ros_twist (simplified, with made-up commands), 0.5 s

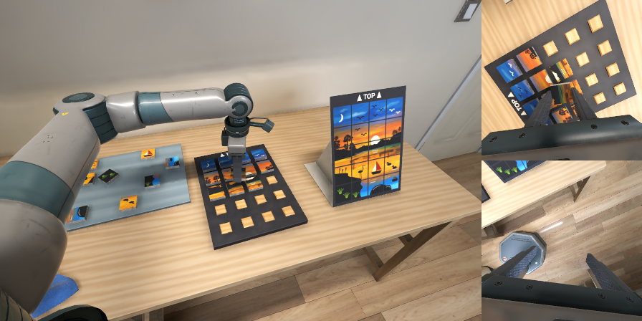R 386 -462 274, 0 0 -100, 0 -100 0, 128. L 609 179 73, -1 0 -100, -97 -26 1, 50. Base. Head 17 44. Camera 133 23 612, 69 21 -70, 29 -96 0

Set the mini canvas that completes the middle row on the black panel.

right_twist: {linear: {x: 0.000, y: -0.001, z: 0.000}, angular: {x: 0.00, y: 0.00, z: 0.00}}
right_gripper: {position: 0.128}
left_twist: {linear: {x: 0.065, y: -0.162, z: -0.028}, angular: {x: 0.00, y: 0.00, z: 0.46}}
left_gripper: {position: 0.043}
cmd_vel: {linear: {x: 0.000, y: 0.000}, angular: {z: 0.000}}
head: {pan: 0.00, tilt: 0.00}
